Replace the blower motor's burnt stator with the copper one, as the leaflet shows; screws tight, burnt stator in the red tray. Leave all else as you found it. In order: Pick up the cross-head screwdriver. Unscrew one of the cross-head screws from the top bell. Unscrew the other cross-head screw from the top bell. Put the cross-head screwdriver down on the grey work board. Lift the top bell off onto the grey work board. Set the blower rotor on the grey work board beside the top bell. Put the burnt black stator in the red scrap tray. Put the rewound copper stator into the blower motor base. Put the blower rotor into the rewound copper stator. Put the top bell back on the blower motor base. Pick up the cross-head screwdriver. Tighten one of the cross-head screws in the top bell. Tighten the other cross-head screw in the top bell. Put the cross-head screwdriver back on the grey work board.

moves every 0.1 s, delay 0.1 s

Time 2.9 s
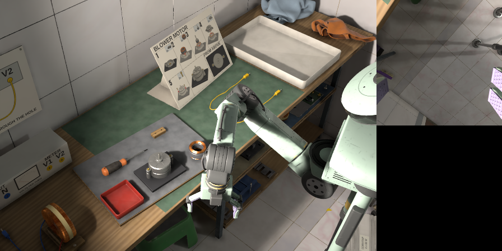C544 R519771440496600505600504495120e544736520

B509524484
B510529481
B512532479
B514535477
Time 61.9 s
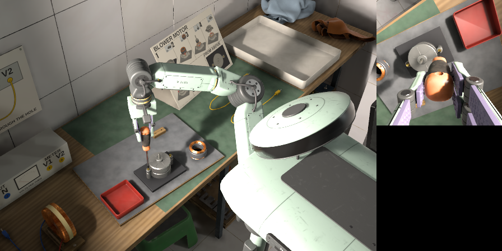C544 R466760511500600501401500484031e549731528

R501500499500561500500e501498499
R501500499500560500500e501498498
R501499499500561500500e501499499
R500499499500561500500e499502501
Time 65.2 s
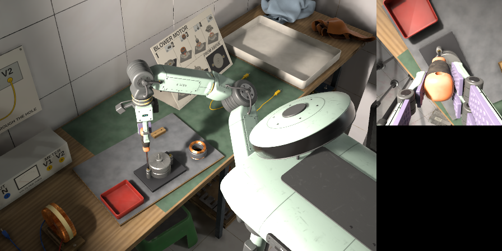C544 R467761511500600500470500595031e545740533

R499502501501439500500e499502501
R499502502500440500500e500501500
R499502502500439499500e501499499
R499502501500440500500e499501501
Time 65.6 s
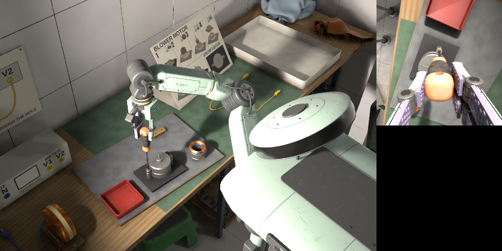C544 R466761511500600500407500538031e545740532

R499502500501439500500e499501501
R498502500500438500500e500498499
R498502500500439500500e499499499
R499502500500438500500e499501500
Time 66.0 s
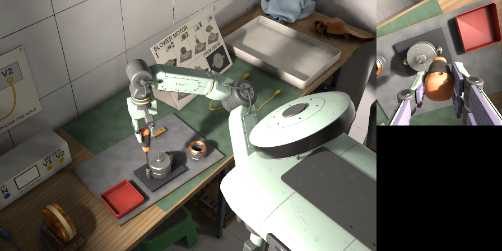C544 R466761511500600500411500454031e544740532

R499502500500439500500e500500500
R499502500500438500500e496505502
R499502499500443500500e494510504
R500500500500463500500
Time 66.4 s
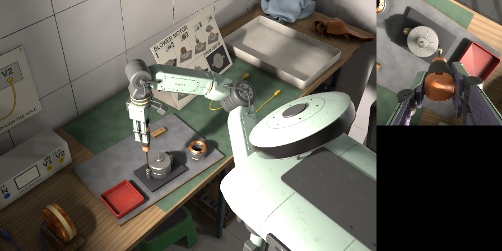C544 R466761511500600500478500402031e543740532

R500497500500489500500e501497499
R500497501500521500500
R501497500501546500500
R501499501500559500500
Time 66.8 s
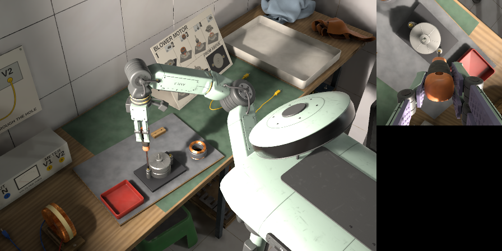C544 R466760511500600500477500403031e543739532

R501499501500560501500
R501500501500561501500e509489494
R501500500500560500500e504496498
R501500500499560500500e502498499
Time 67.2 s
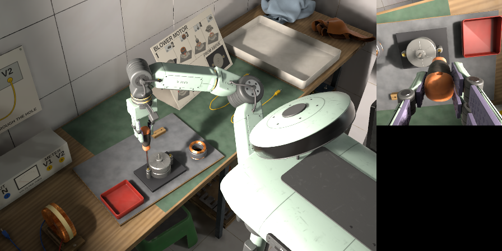C544 R466760511500600500412500453031e549731528

R501499500500562500500e501499499
R501499500500560500500e501500500
R501500500500560500500e501500500
R501500499500561500500e501499499
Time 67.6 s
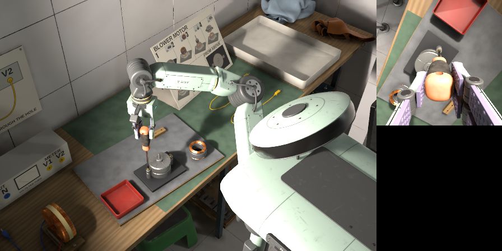C544 R466760511500600500408500538031e549731528

R501500499500560500500e500501500
R501500499500561500500e500499500
R500500499500560500500e500500500
R500500499500560500500e500499499
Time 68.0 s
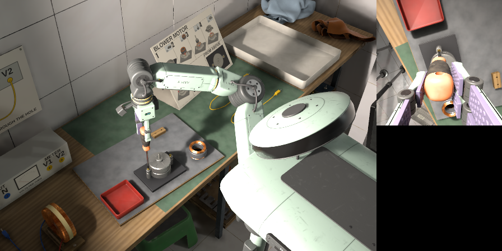C544 R467760511500600500470500595031e549731528

R500500499500561500500e499501500
R500499499500561500500e497502502
R499500499500561500500e498500500
R499500499500561500500e499497498
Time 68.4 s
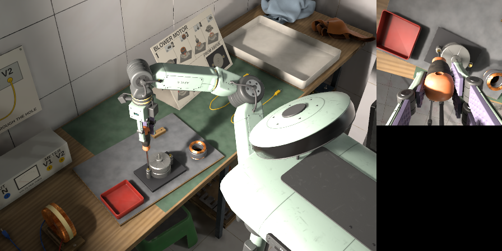C544 R467760510500600500553500585031e549731528

R499500499500561500500e499498498
R499499500500561500500e499499500
R499500500500558500500e497502502
R499500500500536500500e497504503
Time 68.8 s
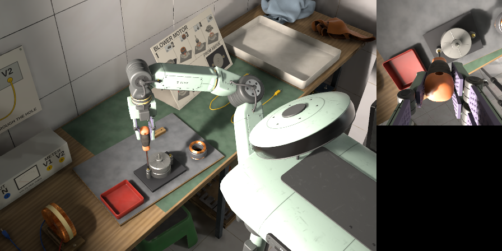C544 R466760510500600500599500514031e549730527

R500500500500514500500
hold
hold
R499503500
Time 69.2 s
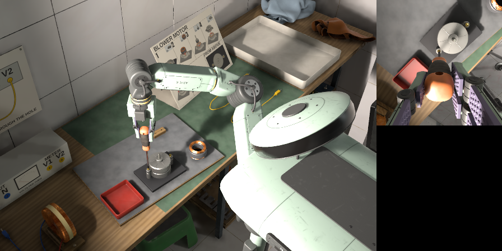C544 R466760510500600500600500492031e548731528

R499505500501496500500
R500504500501476500500
R501502500500454500500
R501502501500441500500
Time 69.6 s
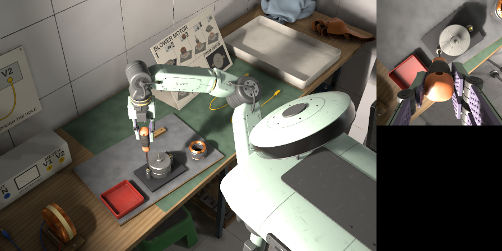C544 R466761510500600501599500514031e547733529

R501502501500439500500e492517508
R501502501500438500500e499507503
R501502501500439500500e502502501
R501502501500438500500e501502501
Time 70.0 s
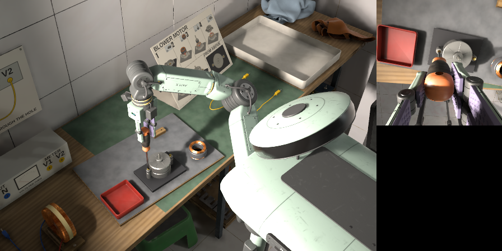C544 R466761510500600501554500584031e545739532

R500502502500439500500e502500500
R500502502500439499500e501500500
R500502502500440500500e499503502
R500502501500438500500e501501501
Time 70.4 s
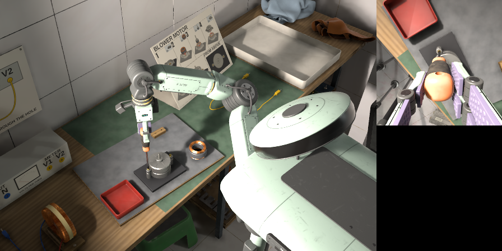C544 R466761511499600500470500595031e545739532

R499502502500438500500e501500500
R499502501500438500500e499502500
R499502501500440500500e499501500
R499502501500440500500e501499500
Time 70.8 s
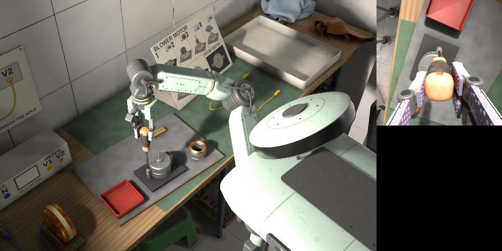C544 R466761511499600500408500538031e545740532

R499502501500439500500e499500500
R499502500500438500500e498502501
R498502500500438500500e499499499
R498502500500438500500e497502501
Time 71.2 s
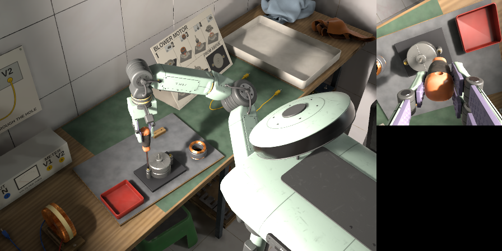C544 R466761511500600499411500454031e544740532

R499502500500438500500e497503501
R499502499500439500500e495507503
R499502499500443500500e496507503
R499500500500464500500e498502501
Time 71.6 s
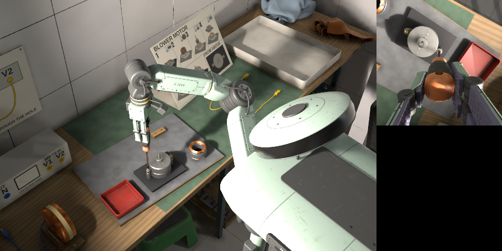C544 R466761511501600500478500402031e543741533

R500497500500489500500
R500497501500521500500
R500497501500546500500
R501499501500558500500
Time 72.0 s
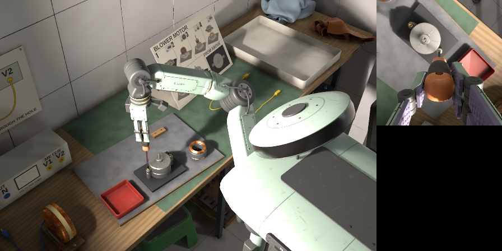C544 R465760511501600500478500403031e543739532

R501500501500560501500
R501500501500560501500e510487493
R501499500500560500500e505494496
R501500500500560500500e503497498
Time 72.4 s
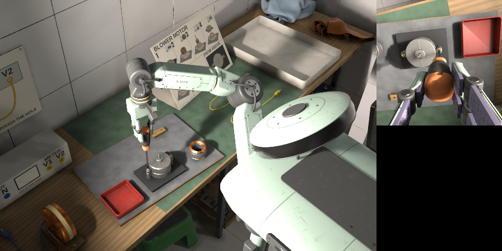C544 R466760511500600499411499454031e548732528

R502500500500560500500e502499500
R502500500500560500500e500503502
R501500500500560500500e500501500
R500500499500559500500e500500500
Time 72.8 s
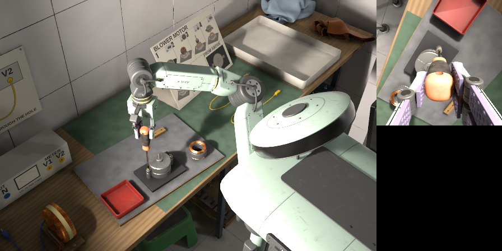C544 R466760511500600500408500538031e549731528

R501499498500561500500e500500500
R501499498500561500500e499501501
R500500499500562500500e501498499
R500500499500561500500e500498499
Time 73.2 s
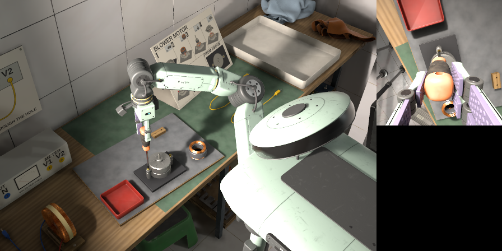C544 R467760511500600500470500595031e549731528

R500500499500560500500e499500500
R499500499500560500500e498502501
R499500499500560500500e499498499
R499500499500561500500e499499499
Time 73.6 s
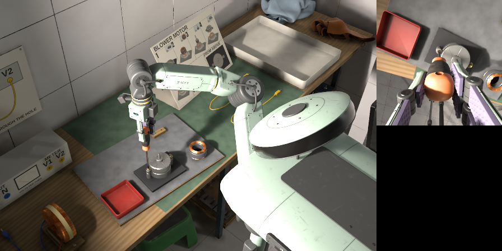C544 R466760510500600500554500584031e549731528

R499499499500560500500e497502501
R499499500500560500500e498501500
R499500500500556500500e498501500
R500500500500537500500
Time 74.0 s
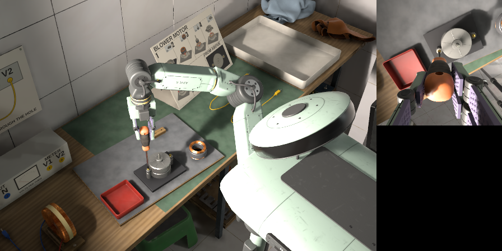C544 R466760510500600500599500513031e548731528

R500500500500514500500
hold
hold
R500500501
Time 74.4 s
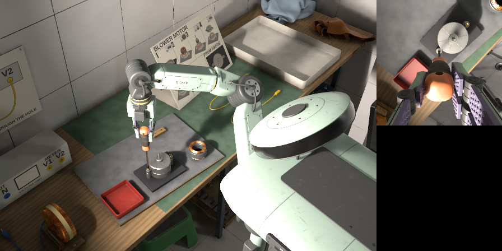C544 R466760510500600500600500491031e548731527

hold
R500502500
R500505500501496500500e498506504
R500504500501476500500
R501502500500454500500
R501502501500442500500
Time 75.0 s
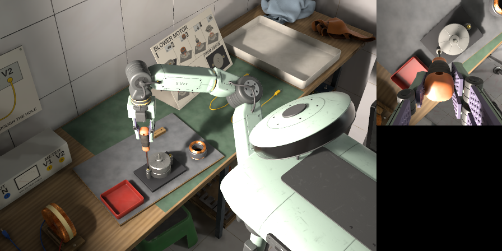C544 R466761510500600501600500505031e547733529

R501502501500438500500e494516508
R501502501500438500500e500504502
R501502501500440500500e502501501
R501502501500439500500e501502501
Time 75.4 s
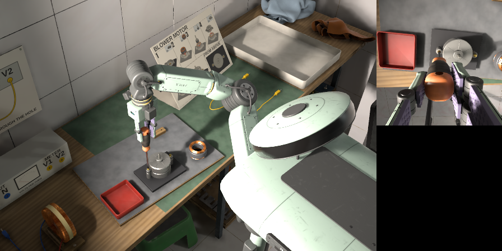C544 R466761510499600501563500578031e545739532

R500502501500439500500e502500500
R500502501500438500500e501500500
R500502502500438500500e499503502
R500502502500439500500e500502501
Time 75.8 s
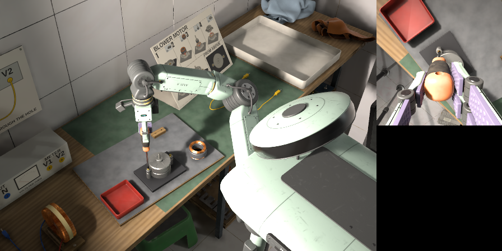C544 R467761510499600500480500598031e545739532

R499502502500439500500e501499499
R499502501501438500500e499501500
R499502501501438500500e498501501
R499502501500439500500e500499500
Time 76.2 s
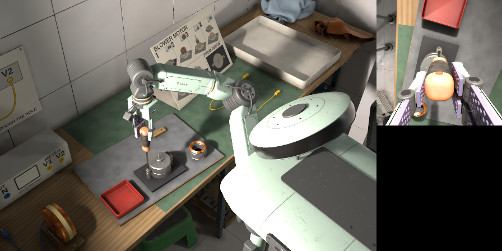C544 R466761511499600499412500548031e545740532

R499502501500440500500e499499499
R498502500501438500500e498501500
R498502500501439500500e497501500
R498502500500439500500e495505502
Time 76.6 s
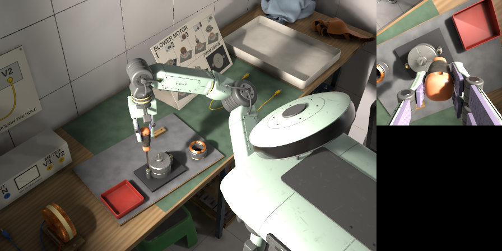C544 R466761511500600499407499464031e544740532

R499502500500438500500e494508503
R499502500500439500500e496505502
R499502499500443500500e499500500
R499500499500463500500
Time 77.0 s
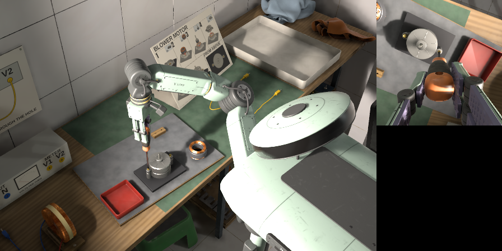C544 R466761511501600499468499405031e542741533

R499497500500489500500e502494497
R500497501500521500500
R501497501501546501500
R501499500501558501500e513482492
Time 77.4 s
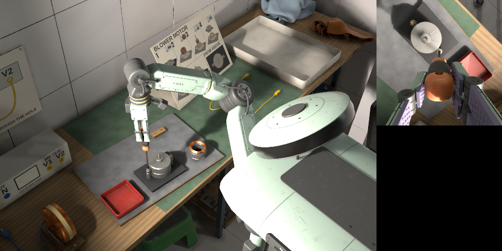C544 R465760511501600499487499401031e543739532

R501500501500561500500
R501500501499561500500e509487493
R501499501500561500500e507492495
R501499500500559501500e504498499
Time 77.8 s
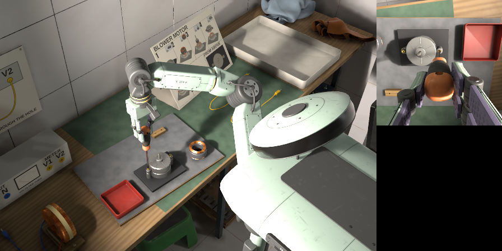C544 R466760511501600499416500445031e548731528

R501500500500561500500e502501501
R501500500500560500500e501503502
R501500499500560500500e500503502
R501499499500559500500e502499499
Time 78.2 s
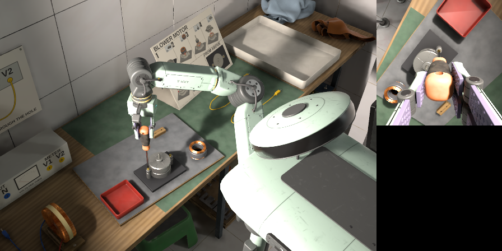C544 R466760511499600499404500529031e549731528

R501499499500559500500e502498499
R501500499500561500500e501499499
R500500499500562500500e499502501
R500500499500561500500e500499499
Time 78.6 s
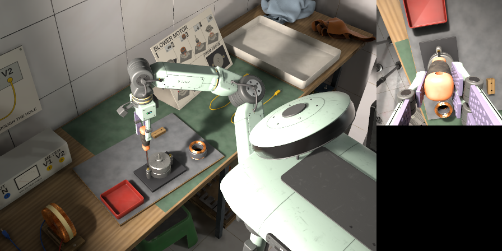C544 R467760511499600500459499591031e550731528

R500500498500560500500e500498499
R500500498500561500500e498501501
R499500499500560500500e498500500
R499500500500560500500e497500500
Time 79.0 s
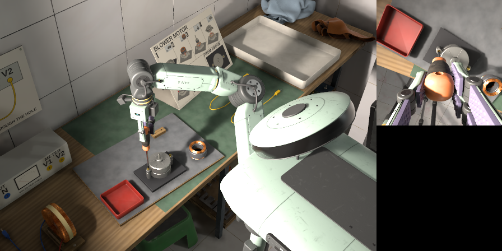C544 R467760510500600501544499590031e549731528

R499499500500560500500e497500500
R499499500500562500500e499498498
R499500500500556500500e498499499
R499500500500536500500
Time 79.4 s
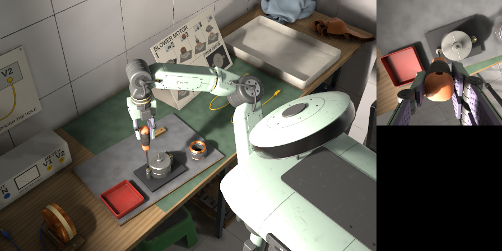C544 R466760510500600501597499524031e548731527

R499500500500514500500
R500500500500503500500
hold
hold
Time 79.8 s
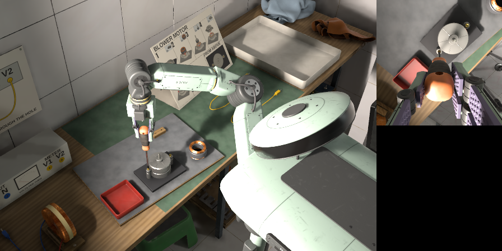C544 R466760510501600501600499492031e548730527

R500502500
R500505500501496500500
R501504500501476500500e495515509
R501502500500454500500
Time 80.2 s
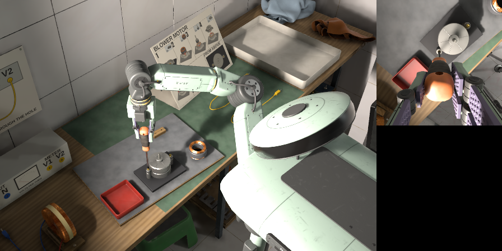C544 R466761510500600501600500497031e548730527

R501502501500443500500
R501502501500439500500e493516508
R501502501500439500500e499508504
R501502501500439500500e500504502
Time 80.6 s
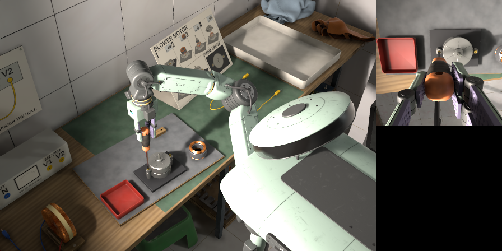C544 R466760510499600501570500571031e545739532

R501502501500439500500e502502501
R500502501500439500500e503500500
R500502502500438500500e500502501
R500502502500439500500e500502501
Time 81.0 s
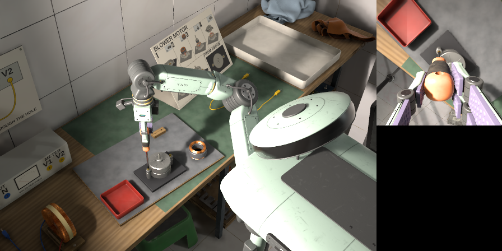C544 R467760510498600500491500600031e545740532

R500502502500439500500e501500500
R499502501500438500500e500500500
R499502501501438500500e498502501
R499502501501438500500e499500500
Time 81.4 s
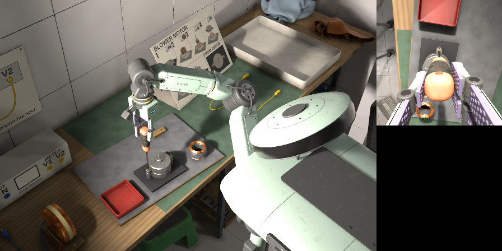C544 R466760511499600499418500557031e545740532

R499502501500439500500e499499499
R498502501500438500500e497501500
R498502500500438500500e498500500
R498502500500439500500e499497499
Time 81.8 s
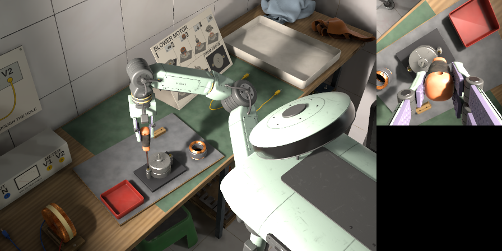C544 R466760511500600498403499474031e544740532

R499502500500439500500e497502501
R499502500500439500500e494507502
R499502499500439500500e495505501
R499502499500444500500e498501500
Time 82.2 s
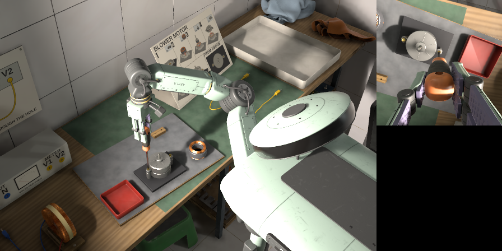C544 R466760511501600499457499410031e543741533

R499499499500462500500e500497499
R499497500500489500500
R500497501500521500500
R501498501500546500500e514479490
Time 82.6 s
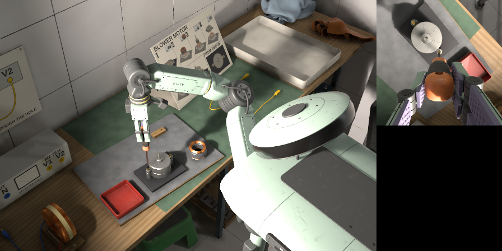C544 R465760511501600499495499400031e542740532

R501499501500558500500
R501499501500560500500e513481490
R501499501500561501500e509489495
R501500501500560500500e505498499
